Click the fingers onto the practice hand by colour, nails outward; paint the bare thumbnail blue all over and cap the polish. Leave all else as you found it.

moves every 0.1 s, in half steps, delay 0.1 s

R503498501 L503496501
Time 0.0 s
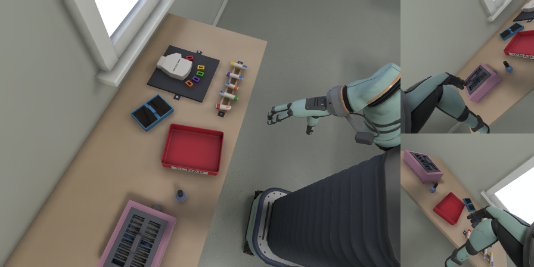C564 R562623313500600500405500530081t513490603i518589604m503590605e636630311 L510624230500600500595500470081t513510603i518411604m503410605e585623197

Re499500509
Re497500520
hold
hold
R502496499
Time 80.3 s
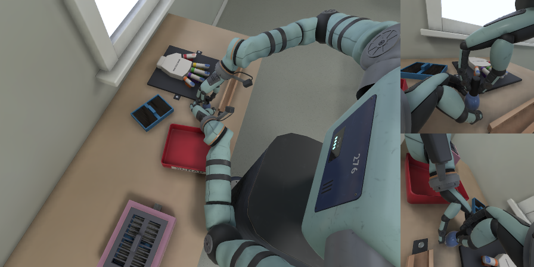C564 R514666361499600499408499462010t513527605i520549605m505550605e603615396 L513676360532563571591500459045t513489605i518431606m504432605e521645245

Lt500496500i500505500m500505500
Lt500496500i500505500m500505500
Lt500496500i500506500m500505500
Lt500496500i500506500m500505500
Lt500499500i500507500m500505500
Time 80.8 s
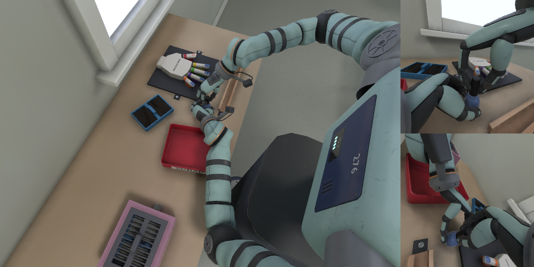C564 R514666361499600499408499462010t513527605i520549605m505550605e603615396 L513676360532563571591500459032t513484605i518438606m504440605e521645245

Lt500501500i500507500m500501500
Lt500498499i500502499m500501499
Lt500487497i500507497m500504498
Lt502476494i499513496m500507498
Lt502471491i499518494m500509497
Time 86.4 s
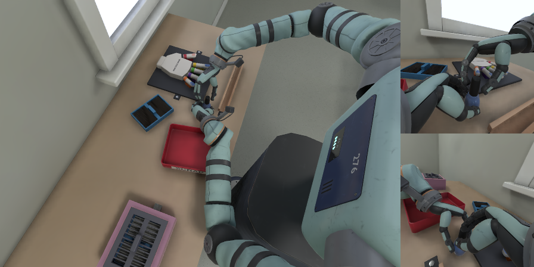C564 R513666361512580441403498478023t513521604i520558606m505557605e600610398 L513676360532563571591500459026t513482604i517444605m504443605e521645245

hold
R499496498500500500500
hold
Rt499502501i500496500m500497500
Rt499504501i500494500m500495500
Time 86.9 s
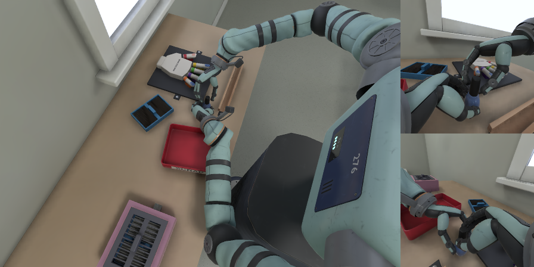C564 R513666361510579439402500483023t513521604i520557606m505557605e601610398 L513676360532563571591500459026t513482604i517444605m504443605e521645245

Rt500505500i500494500m500495500
Rt500506500i500493500m500495500
Rt500506500i500493500m500495500
Rt500501500i500493500m500495500
Rt501508497i499496498m500497498
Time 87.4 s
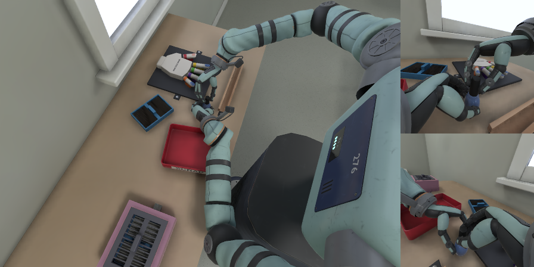C564 R513666361510579439402499482013t513525605i520550606m505551606e601610398 L513676360532563571591500459026t513482604i517443605m504443605e521645245

Rt502522491i498490495m500492495
Rt504534484i497486493m499487492
Rt504534483i497484492m499485492
R501496497i496483492m499484492
hold
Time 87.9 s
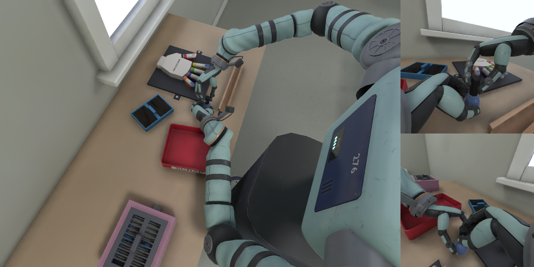C564 R513666361510579439402499482008t513528604i522547605m505550605e601610398 L513676360532563571591500459026t513481604i517443605m504443605e521645245

Ri494485493
hold
R499496496500496500500
R499496496500476500500
R497496497500456500500 Lt500473490
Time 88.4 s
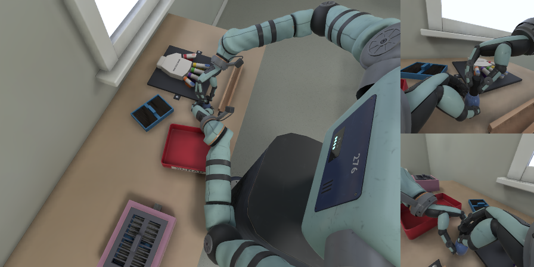C564 R513666361513579440402500479007t513528604i524545604m504550605e598611398 L513676360532563571591500459026t513481604i517443605m504443605e521645245

R496496495500452500500t505533483i492486493m500483491
R496496495500454500500
R496496495502456499500
R498496494502458499500
R498496494500458500500
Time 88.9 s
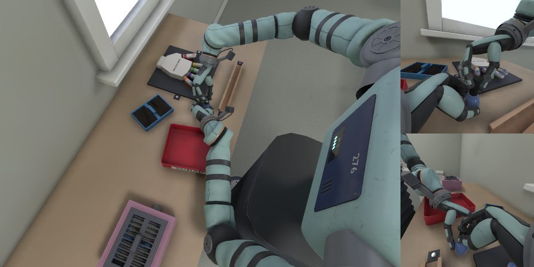C564 R513666361537579451420500439007t513528604i524545604m504550605e582612394 L513676360532563571591500459026t513481604i517443605m504443605e521645245

R498498494500458500500t506533483i492485493
R498496494502462499500
R501496496502466499500
R501498497502478499500
hold
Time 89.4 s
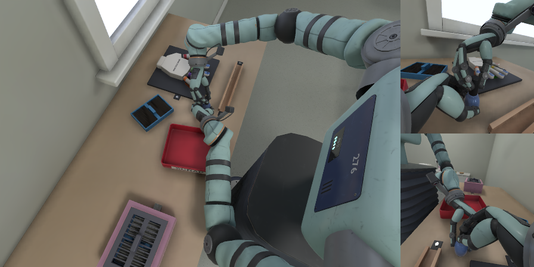C564 R513665361551579467446499416008t514528604i520548606m503550605e570612390 L513676360532563571591500459026t513481604i517443605m504443605e521645245

hold
Rt503525489i497486494m501486493
Rt501509497i499495498m501495498
Rt500499500i500501500m500501500
Rt500499500i501501500m500502500
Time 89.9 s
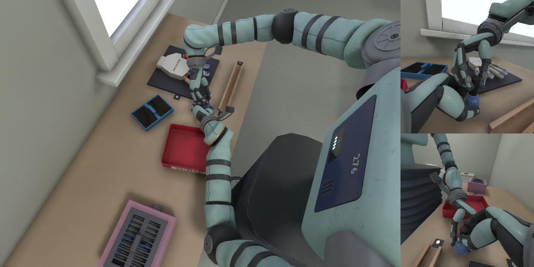C564 R513665361552579468447500415010t513527605i519549606m503550605e570612390 L513676360532563571591500459026t513481604i517443605m504443605e521645245

Rt500499500i500502500m499503500
Rt500499499i500502499m500503500
Rt500496499i500507499m500506500
Rt500495500i500509500m501508501
Rt499496500i500507500m501509500
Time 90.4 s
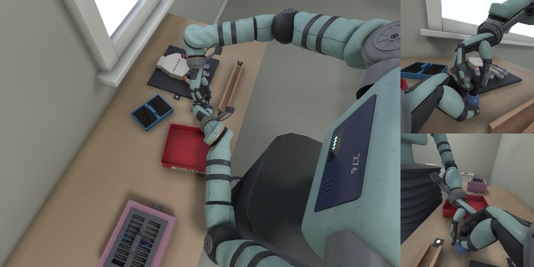C564 R513666361552579468447500415018t513524604i520553605m503554605e570612390 L513676360532563571591500459026t512481604i517443605m504443605e521645245

Rt499499500i500502500m502508500
Rm502507500
Rm503506501
R501496496500502500500
R501496496508510506500
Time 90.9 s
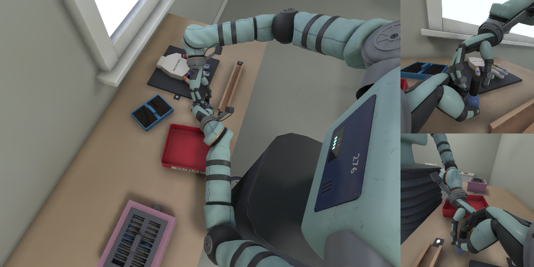C564 R513666361552579468447500415025t513522604i520558605m506561605e570612390 L513676360532563571591500459026t512481604i517443605m504443605e521645245

R503496497517518513500m501502501
R505496496524528521500
R507496495528536526500m500501501
R507496495531538527500
R504496494533538527500m499499500
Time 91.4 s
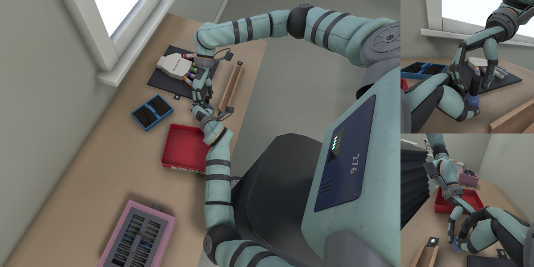C564 R513666361530592476428505431026t513522604i520557605m508562606e588610397 L513676360532563571591499459026t512481604i517443605m504443605e521645245

R504498494533536527500 Lt502473491m500510496
R504498494530536525500m499499500
R502498495525530523500m499499500
R502496495519524519500m498499500
R501496497512514511500
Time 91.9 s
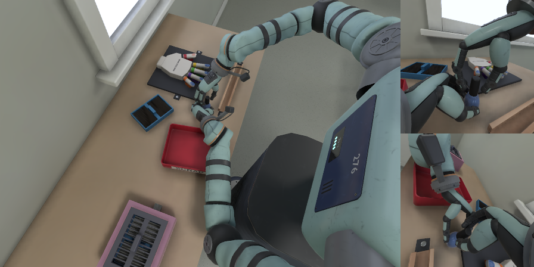C564 R513666360503600497409501459025t512522604i520557605m506560606e600609399 L513676360532563571591500459026t512481604i517443605m503443605e521645245

Rm499498499
Rm500497499
hold
Rt500501500i500498500m500498500
R501498497500498500500t500503500i500496500m500496500
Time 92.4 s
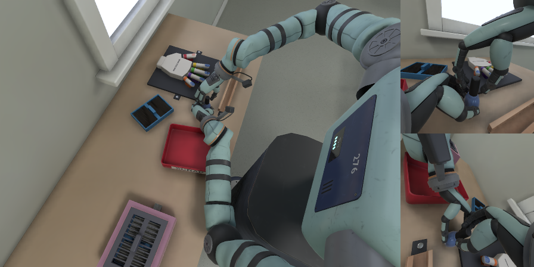C564 R513666360500600500407500462023t512522604i520557605m505557605e601609398 L513676360532563571591500459026t512481604i517443605m503443605e521645245

R501498497500496500500i500496500
R501496497500496500500t500503500i500496500m500496500
R501496497500494500500t500503500i500496500m500496500
R501498497500494500500i500496500m500496500
R501498497500492500500t500499500i500496500m500496500
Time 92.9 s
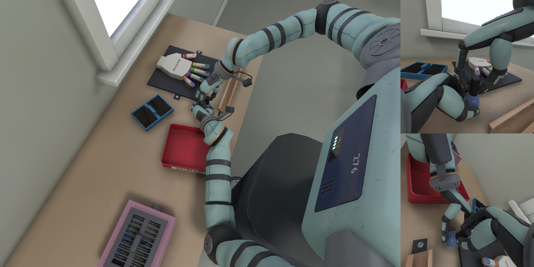C564 R513666360500600500409500458015t513525604i520552605m505552605e600609399 L513676360532563571591500459026t512481604i517443605m503443605e521645245

R501496497500476500500t500498500i500495500m500496500
R501496497500458500500t500500501i500499500m500501500
R499496498500452500500t501508498i499498499m500498499
R499496498500452500500t501515496i499494497m500495497
R501498497500450500500t501519493i498491496m500492496
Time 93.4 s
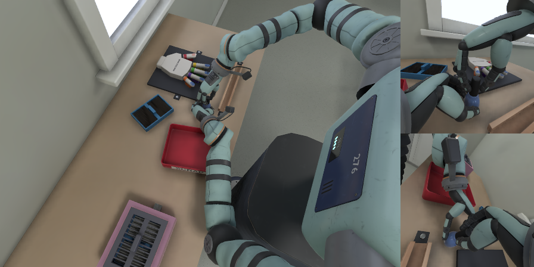C564 R513666360500600500426500432012t513525604i520550605m505550605e596606400 L513676360532563571591500459026t512481604i517443605m503443605e521645245

R503496497500450500500t501517494
R502496495502450499500t501517494i498491497m499492497
R501496496502450499500
R501496497500450500500 Lt503473491
R501496497500454500500
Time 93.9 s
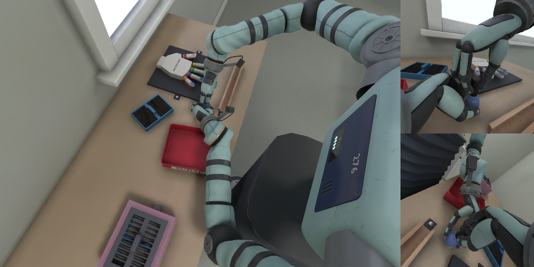C564 R514666360500600500466500406010t514527604i519549605m504549605e587607398 L513676360532563571591500459026t512481604i517443605m503443605e521645245

R501496497500472500500
hold
hold
R501498497502460499500
R501498497502418499500t500516494
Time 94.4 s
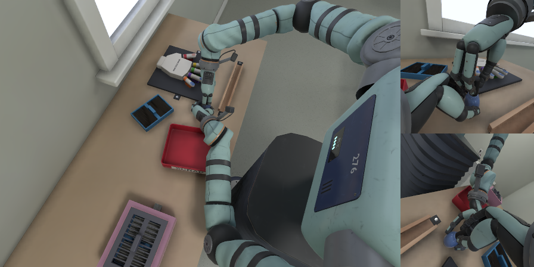C564 R514666360500600500487500401010t513527604i519549605m504548605e581607396 L513676360532563571591500459026t513482604i517443605m503443605e521645245

R501496497502404499500
R501496497502402499500
R501496497502402499500
R503496497502402499500
R504496499502402499500
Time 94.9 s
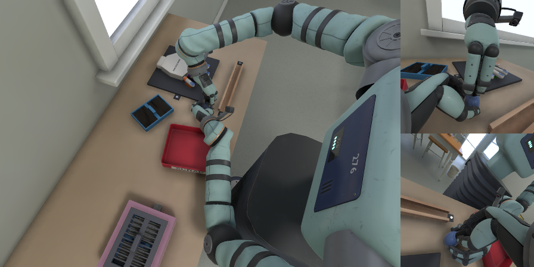C564 R514666360500600500571500429009t513527604i519549605m504548605e562605389 L513676360532563571591500459026t513482604i517444605m503443605e521645245

R502496499502402499500
R502498499502402499500t499516495m501494497
R501496497502402499500e466480482
R501496497503402501500e471470491
R500496500500402500500e482474496
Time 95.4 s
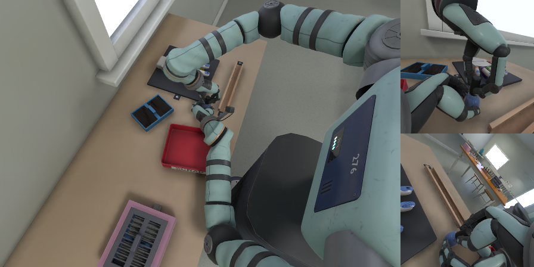C564 R514666360500600500599500516010t513526604i519549605m505548605e552600384 L513676360532563571591500459026t513482604i517444605m503443605e521645245

R500496500500402500500e492482501
R500496500502410499500e501492504
R502496499502446499500
hold
Rt500513496i499493498m499494497
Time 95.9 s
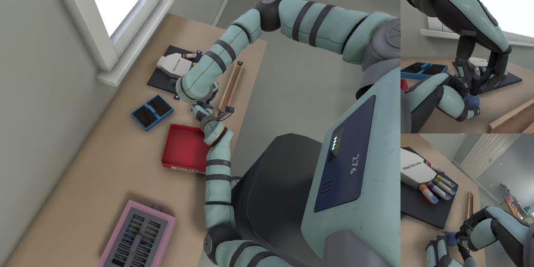C564 R514665361500600500564500576010t512526604i519549605m506549605e552598385 L513676360532563571591500459026t513482604i517444605m503443605e521645245

Rt500511497i500495498m499495498
R501498497t500508498i500496499m500496499
R501498497500502500500t500503499i500499499m500499499
R501498497500504500500t501500500i499501500m501501500
R501498497500508500500t500499500i499501500m500502500
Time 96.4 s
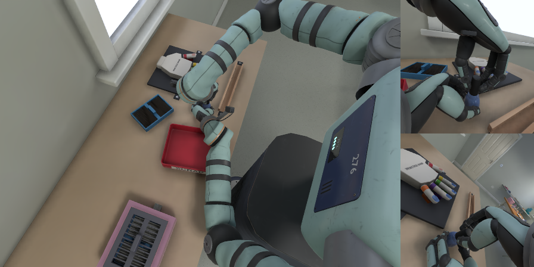C564 R514666361500600500565500576011t512525604i520549605m505549605e552598384 L513676360532563571591500459026t513482604i517443605m503443605e521645245

R502496499500518500500t500498500i499502500m500502500
R502498499500548500500t500498500i500503500m500503500
R503498497500576500500t500496500i500505500m500504500
R501496496501590502500i500504500
R501496496501592502500 Lt501472491m500508498
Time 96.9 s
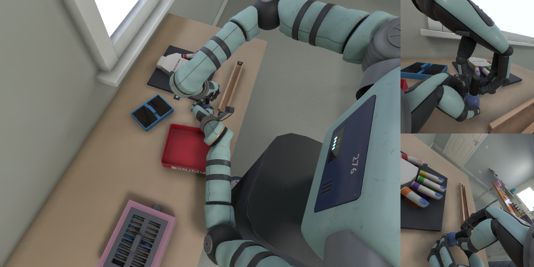C564 R514666361500600500591500541019t512522605i519553605m505553605e550594384 L513676360532563571591500459026t513482604i517444605m503443605e521645245

R501496497498592501500t500501500i500502500m500503500
R502496499498592501500
R502496499500592500500
R501498497500590500500t501501500
R501498497498590501500i501501500
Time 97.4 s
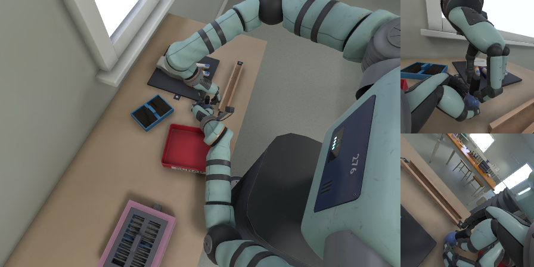C564 R514666360500600501593500462022t512522605i519556605m505556605e554594387 L513676360532563571591500459026t513481604i517443605m503443605e521645245

R501496497498592501500
R501496497500592500500
R501498497501592502500
R501498497499590503500e566492532
R501498497499590503500
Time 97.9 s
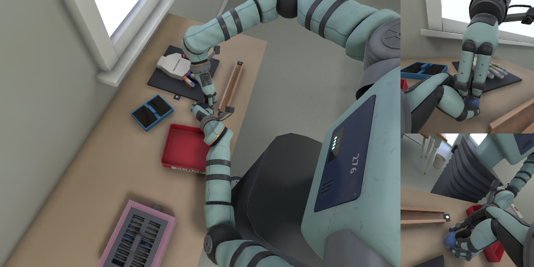C564 R514666360500600501520501402022t513522605i520557605m505557605e573594398 L513676360532563571591500459026t513481604i517443605m503443605e521645245

R499498498501592502500
R499496498501592502500 Li500517495m501509497
R501496497501592502500
R504498499501590502500
R502498495498582501500
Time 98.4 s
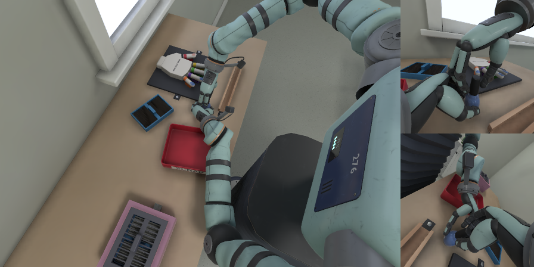C564 R513666361501600502437502423022t513522605i520557605m505557605e587587403 L513676360532563571591500459026t513481604i518443606m503443605e521645245

R501496491496574501500e534524501
R501496496499558503500e539550497
R500496500501530502500
hold
hold
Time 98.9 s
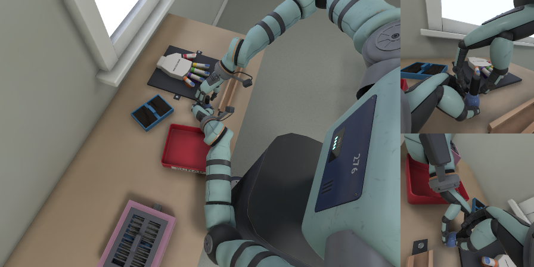C564 R513666360500600500407500462022t513522605i520557605m505557605e593592403 L513676360532563571591500459026t513481604i518443606m503443605e521645245

R499496498501498502500t500503500i500497500m500498500
R501496497501496502500t500505500i500495500m500496500
R502498499500494500500t500505500m500496500
Rt500505500i500495500m500495500
R501496497500496500500t500499500i500495500m500495500
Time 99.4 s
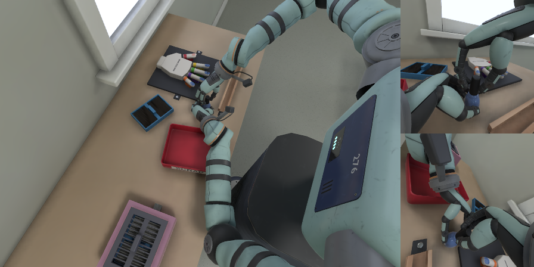C564 R513666361500600500409500460015t513525605i520552605m505553605e592591403 L513676360532563571591500459026t513481604i518443606m503443605e521645245

R501498496500488500500i500495500m500495500
R501498496501462497500i500495500m500501500
R501498497501438497500t500505499i499499500m500499500
R500498500502424499500t500513496i499497498m500497498e465490495
R501496497500408500500t501518495i498494497m500493497
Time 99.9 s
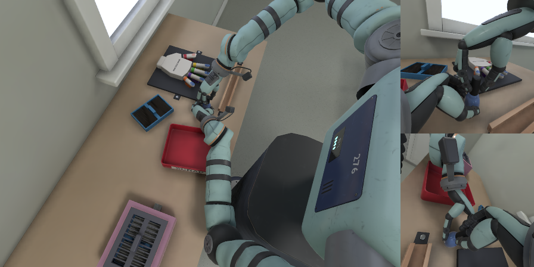C564 R513666361501600501428501431012t514525605i521549606m505551605e586587403 L513676360532563571591500459026t513481604i518443606m503443605e521645245

R502496495498398501500t500518494i498491496m499491496
R502496495498396501500
R502496495500396500500e427518473
R502496495500394500500i498491497
R502496495502394499500m500493497
